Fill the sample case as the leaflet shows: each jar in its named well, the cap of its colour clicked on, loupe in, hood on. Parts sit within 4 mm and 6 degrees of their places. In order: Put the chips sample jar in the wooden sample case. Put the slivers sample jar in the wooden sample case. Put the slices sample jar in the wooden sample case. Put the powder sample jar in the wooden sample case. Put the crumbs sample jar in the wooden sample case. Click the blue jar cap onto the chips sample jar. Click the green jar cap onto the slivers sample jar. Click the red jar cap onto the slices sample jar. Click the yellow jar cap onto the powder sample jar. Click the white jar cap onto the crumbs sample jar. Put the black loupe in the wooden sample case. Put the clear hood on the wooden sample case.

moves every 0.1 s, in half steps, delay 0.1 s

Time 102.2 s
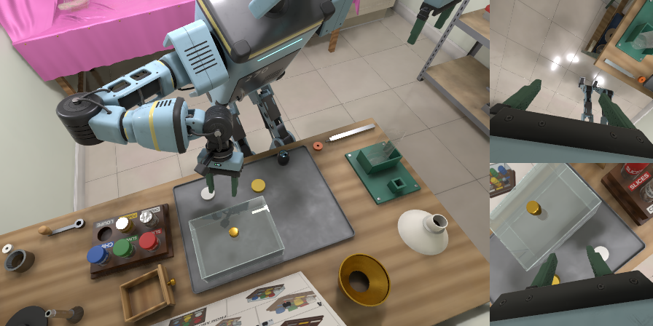C558 R474668332491593463403500523056e399610354 L626625434501600500417500445110e623579511

R551508534508530498500
R547512529506522498500
R547516527
R547522527502502499500e561492476
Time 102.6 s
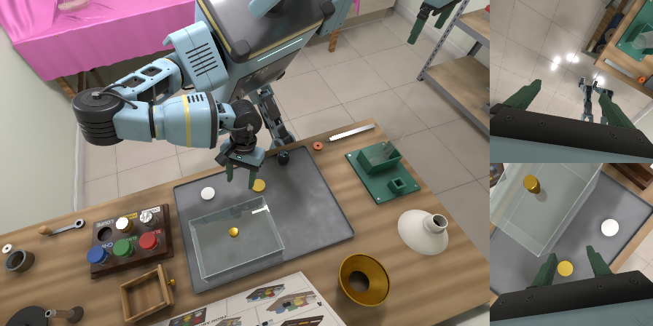C558 R485670339486594468408500540056e417600345 L625625434501600500417500445110e623579511

R544530526e562500478
R538540521e558508479
R531546517
R518542511
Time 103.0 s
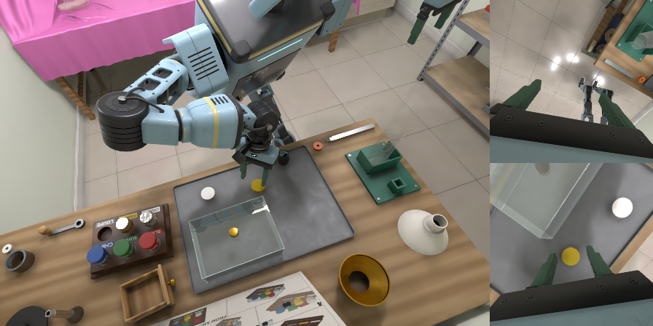C558 R494677344486594469409500540056e431599341 L626625434501600500417500445110e623579511

R508534506
R503524501
R500512500
R500504500
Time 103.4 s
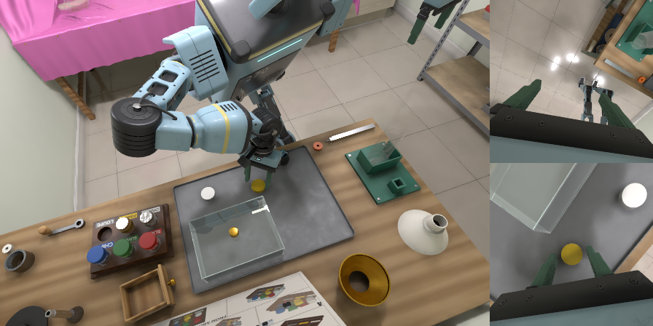C558 R496684345486594469408500540056e437602338 L625625434501600499417500445110e623579511

hold
hold
R503512501
R505522503
R503526501
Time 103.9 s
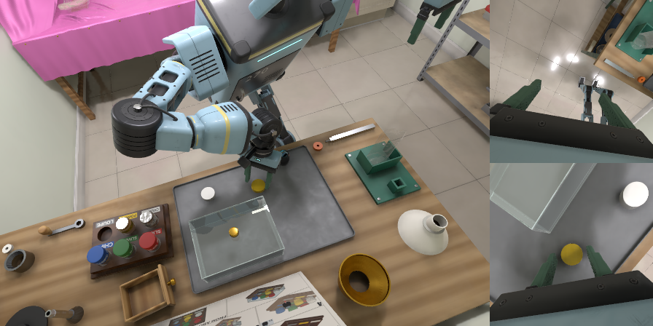C558 R496685345486594469408500540056e437602338 L625625434501600499417500445110e623579511

R501522502500502500500
R500512500
R500504500
hold
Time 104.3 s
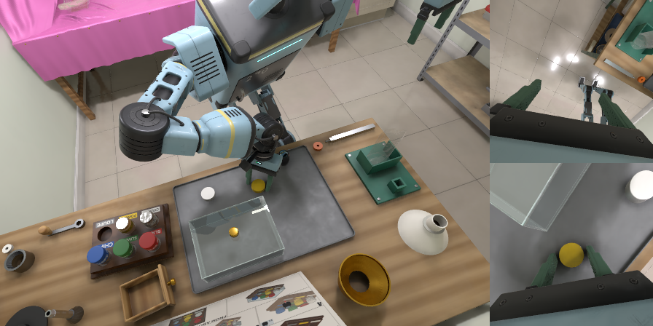C558 R496689345486594469409500541056e439604337 L625625434501600499417500445110e623579511

R500500500500500500474
R500500500
hold
hold
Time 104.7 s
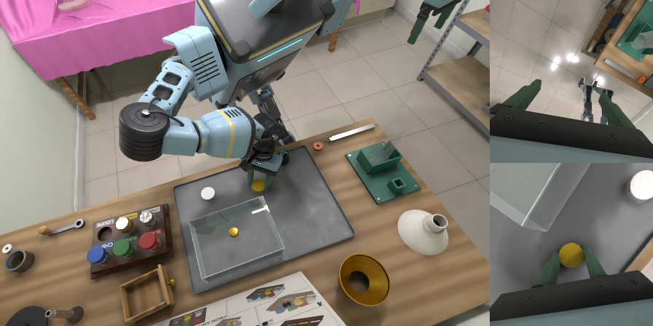C558 R496689345486594469409500541044e439604337 L625625434501600499417500445110e623579511

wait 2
R497482499
R491464497e473490507
R470450491
R448446481
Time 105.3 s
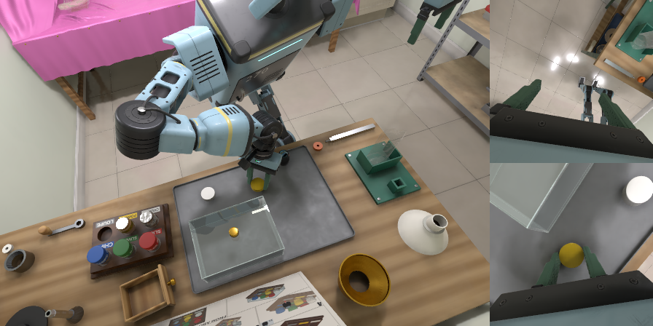C558 R496686345486594469409500541044e437603338 L626625434501600499417500445110e623579511

R429452475
R415466471498500501500
R403476467
R396478465e373562569
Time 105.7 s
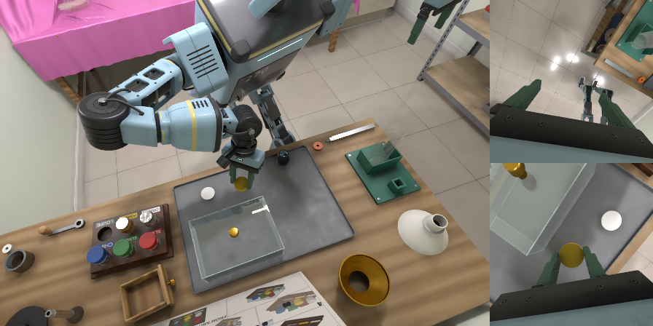C558 R481676340487594469409500541044e416603345 L626625434500600499417500445110e623579511

R393480463
R393482463498498501500
R393482463
R391482462e439596585
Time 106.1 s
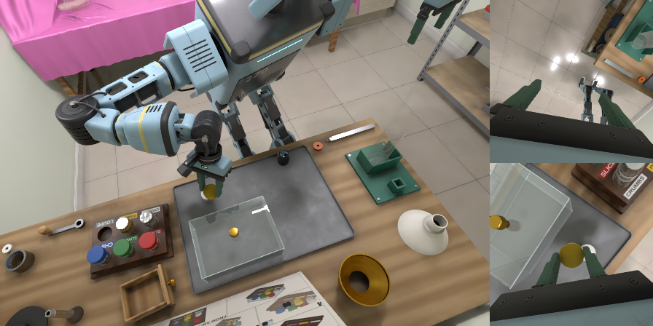C558 R459671332487594469408501540044e390619362 L625625434501600499417500445110e623579511

R391482462e457582579
R389482463
R389480463497502503500
R389480463
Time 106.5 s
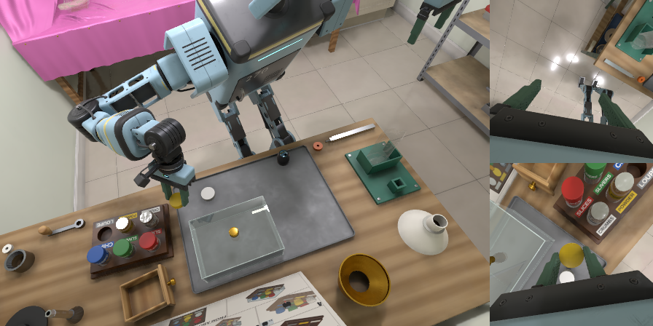C558 R436668325488594469408501540044e379639379 L625625434501600499417500445110e623579511

R394482465e487522544
R403482467e488502533
R419486472499500503500e492498521
R435494475e495504516
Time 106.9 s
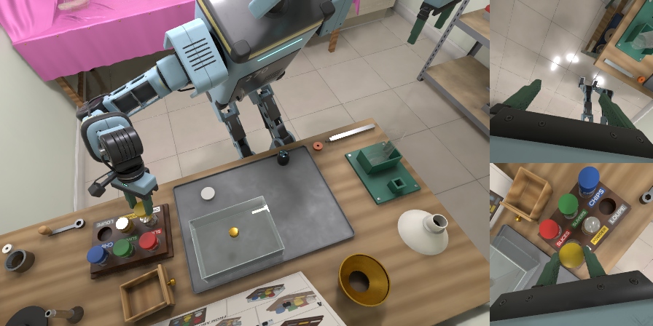C558 R414664318487594469408501540044e376645389 L625625434501600499417500445110e623579511

R445506480e496502514
R450514483e497508516
R465524488e498508513
R479528492
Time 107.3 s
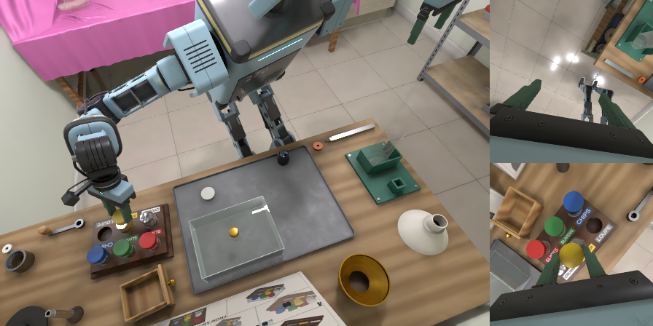C558 R401665314487594469408500540044e375646393 L625625434501600499417500445110e623579511

R491524497
R497512499
R500504500
R500502500
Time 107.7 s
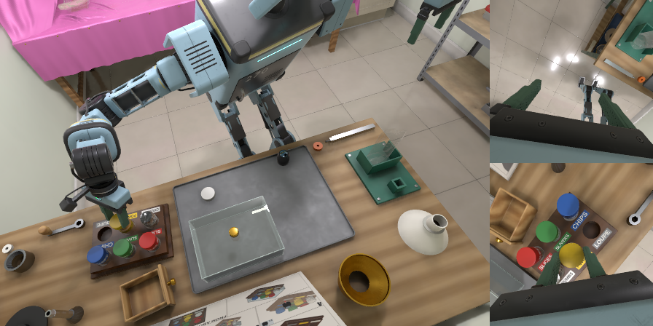C558 R398670312487594468408500540044e375647395 L625625434501600499417500445110e623579511

hold
hold
hold
R500504500
R503510501
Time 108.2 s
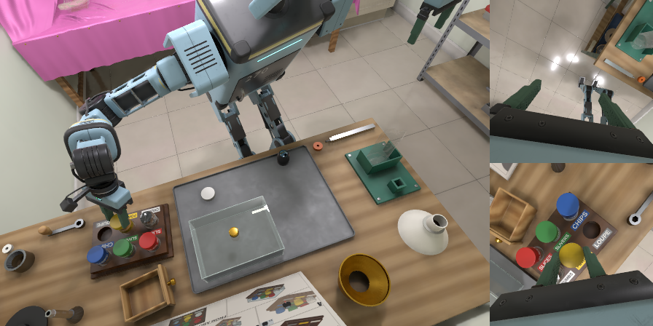C558 R398670312487594468408500540044e375647395 L625625434501600499417500445110e623579511

R503514501
R500514500
R500516500
R500518500
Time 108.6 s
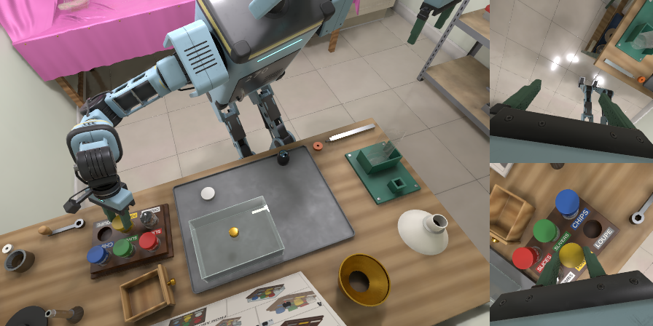C558 R399673313487594468408500540044e375648395 L625625434501600499417500445110e623579511

R500518500
R500516500
R498520501
R500524500
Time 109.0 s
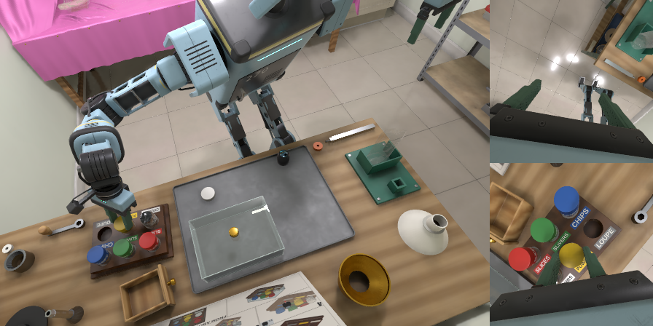C558 R399675313486594467408500540044e375649396 L626625434501600499417500445110e623579511

hold
R498522501
R498510501
R498500501
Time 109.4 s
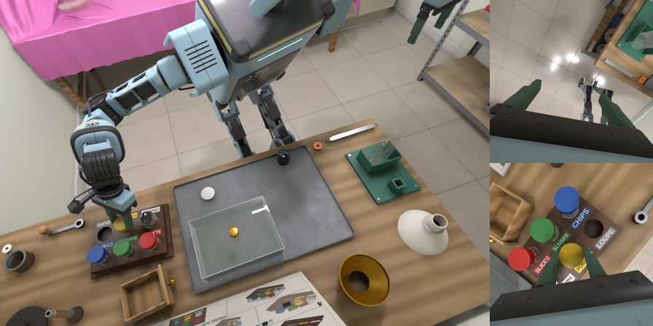C558 R399675313486593467408500540044e375649397 L626625434501600499417500445110e623579511

R500498500
hold
hold
hold
R500500500500500500512
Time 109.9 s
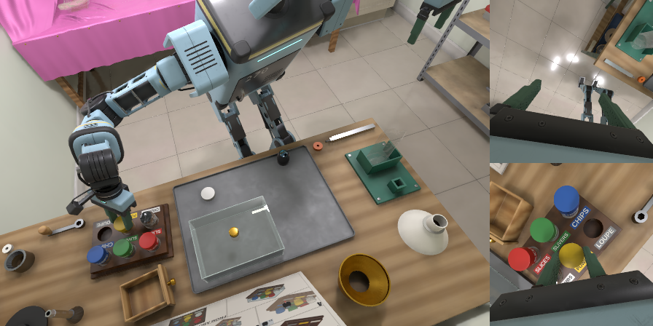C558 R399675313487594468408500540044e375649396 L625625434501600499417500445110e623579511

hold
hold
hold
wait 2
R503484501
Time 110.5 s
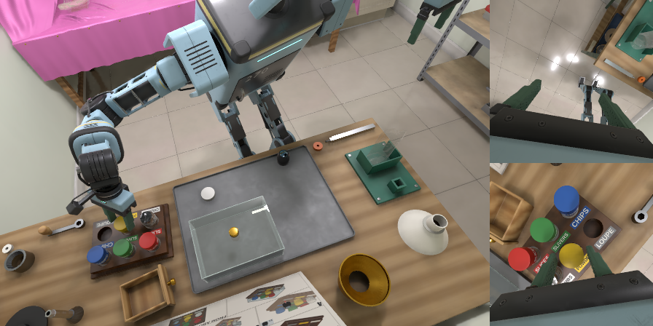C558 R399675313487594468408500540056e375649396 L625625434501600499417500445110e623579511

R510466505
R532458515
R552464523500502500500
R557478526501510502500
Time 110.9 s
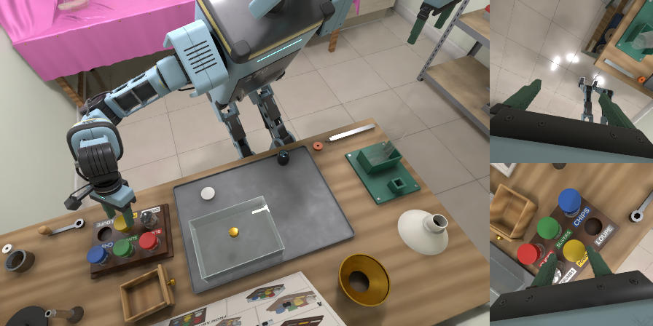C558 R402670314487594468408500540056e375648394 L625625434501600499417500445110e623579511

R554494524500522500500
R552504525502530499500e499468477
R557510527502534499500e501458470
R575516536502536499500
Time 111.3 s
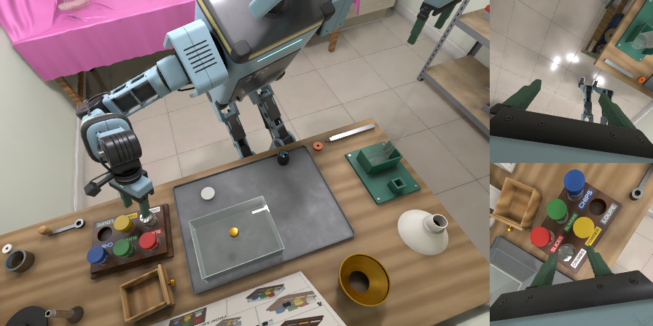C558 R413667320482594471415500553056e375643390 L625625434501600500417500445110e623579511

R592520543501536497500
R600520547501536497500
R598518548502536499500
R578516540502538499500
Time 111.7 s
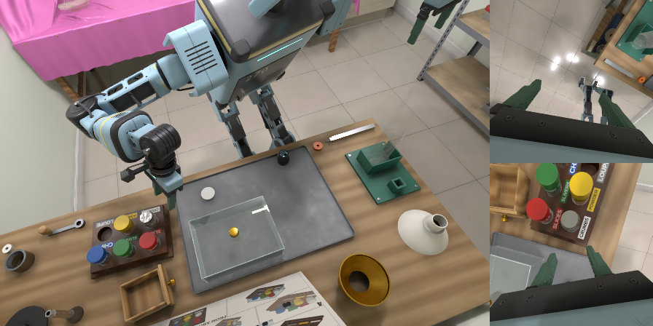C558 R432671328475594476432500573056e379634378 L625625434501600500417500445110e623579511

R559514531502536499500
R546514525502528499500
R543516522501520497500
R542526520
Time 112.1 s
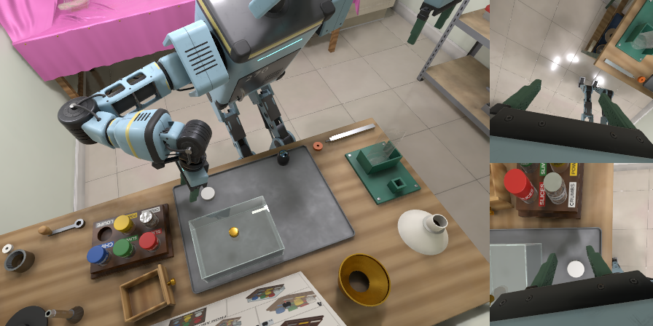C558 R446674336469594483452500588056e388622364 L625625434501600500417500445110e623579511

R542534520
R532536515
R520534508
R507524502
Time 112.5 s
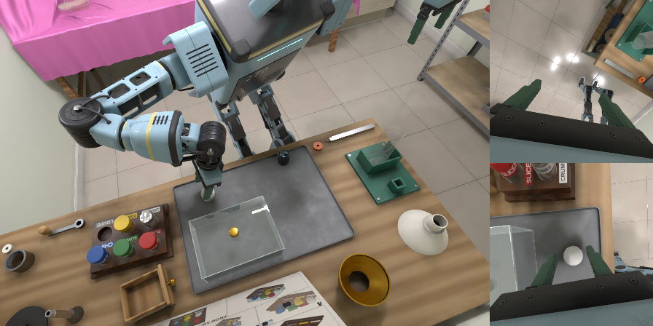C558 R454680340469594485456500590056e395617357 L626625434501600500417500445110e623579511

R503514501
hold
R500502500500500500500
hold
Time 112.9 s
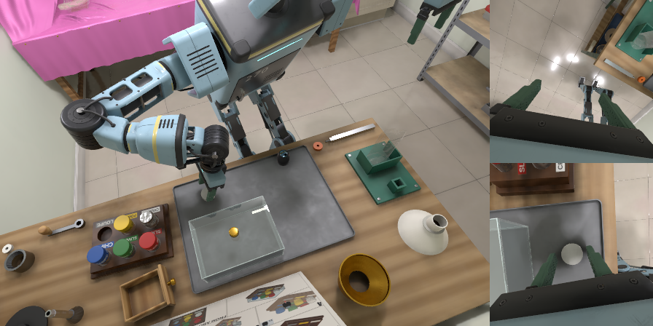C558 R455684340469594485456500590056e397616355 L625625434501600499417500445110e623579511

hold
R502512499
R504524499
R502526499
R500522500
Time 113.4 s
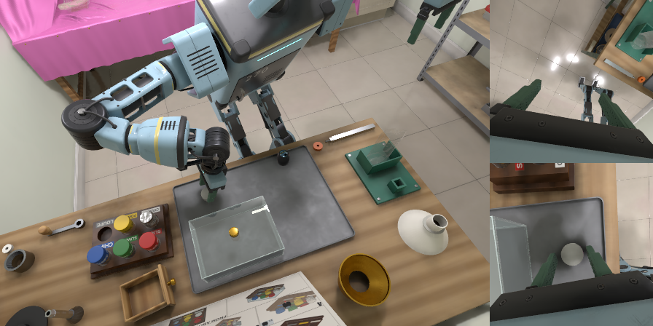C558 R455686340469594485456500590056e398616354 L625625434501600499417500445110e623579511

R501514502
hold
hold
R500498500500502500475
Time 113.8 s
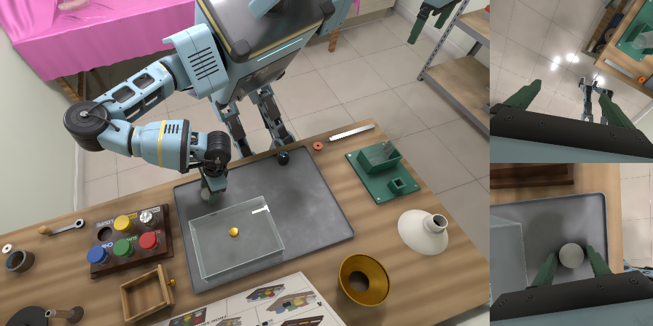C558 R455690340469594485456500590056e398617354 L625625434501600499417500445110e623579511

hold
R500500500500500500500
hold
R500500500
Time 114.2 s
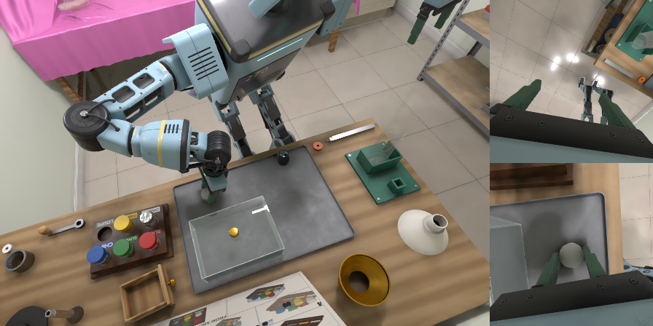C558 R455689340469594485456500590044e398617354 L625625434501600499417500445110e623579511

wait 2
R497484499
R494466494
R479450488
R462440479500498500500
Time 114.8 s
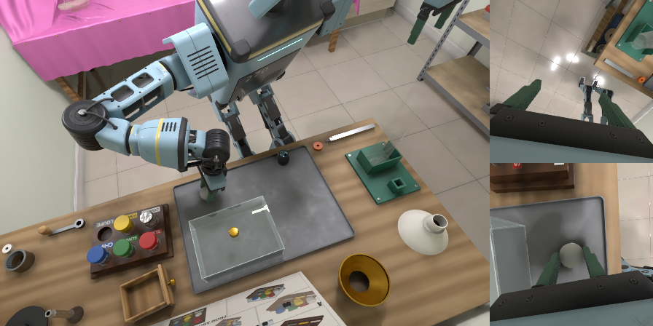C558 R455686339469594485456500590044e397616355 L626625434501600499417500445110e623579511

R448444471500492500500
R440454465498484501500
R427460459499476503500
R419462453499474503500
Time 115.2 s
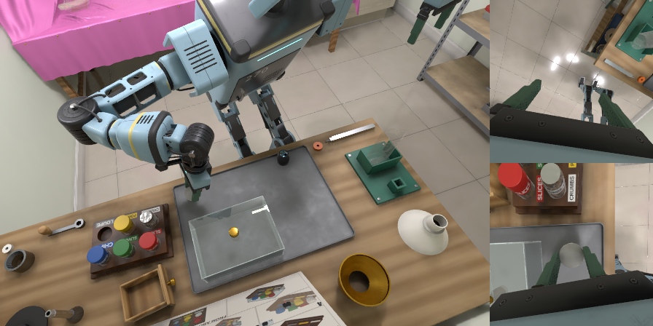C558 R445674334471594483451500587044e387623365 L625625434501600499417500445110e623579511

R417464452498474501500e470550556
R422468454498474501500
R435476462499476503500
R450486468499480503500
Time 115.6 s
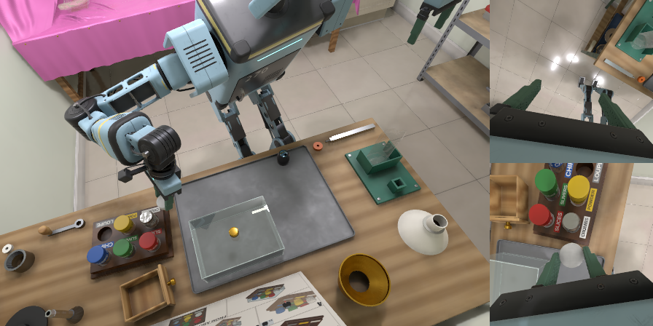C558 R428667324475594478435500576044e379635377 L625625434501600499417500445110e623579511

R455498473499488503500
R458508476
R469518483
R482524491
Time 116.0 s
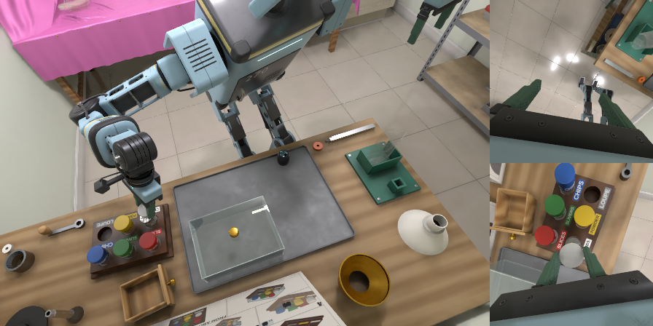C558 R418666318476594476428500569044e378639382 L626625434501600499417500445110e623579511

R492520496
R499512498
R500506500
hold
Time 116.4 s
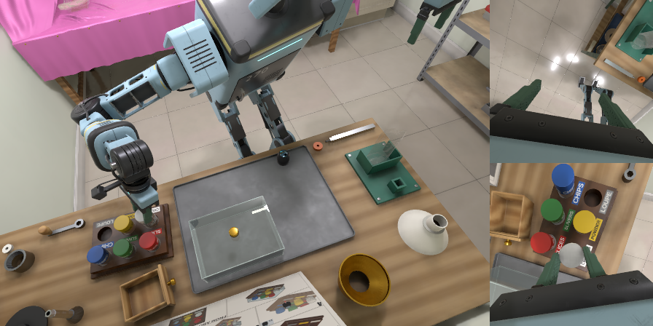C558 R415670317476594476428500569044e377640384 L625625434501600499417500445110e623579511

hold
hold
R500504500
R500508500
R501512502
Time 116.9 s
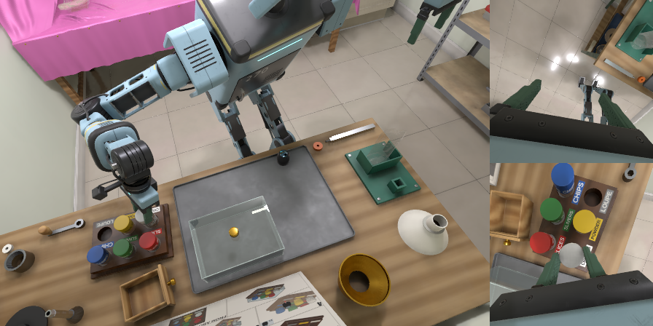C558 R415670317476594476428500569044e377641384 L625625434501600499417500445110e623579511

R501514502
R500516500
R500518500
R500518500
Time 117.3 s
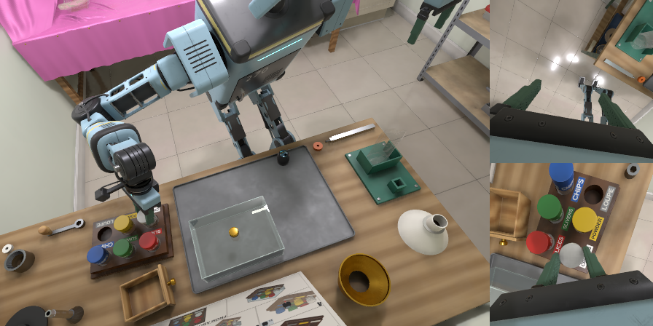C558 R415673317476594476428500569044e377641385 L625625434501600499417500445110e623579511

R500516500
R500520500
R500524500501500497500
hold
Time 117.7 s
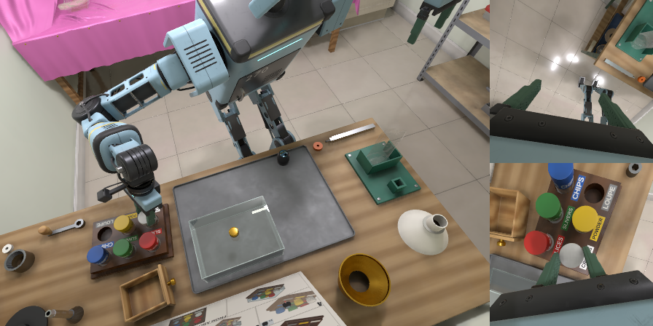C558 R415675317475594475428500569044e377641385 L626625434501600499417500445110e623579511

hold
R498510501
R498500501
R500498500
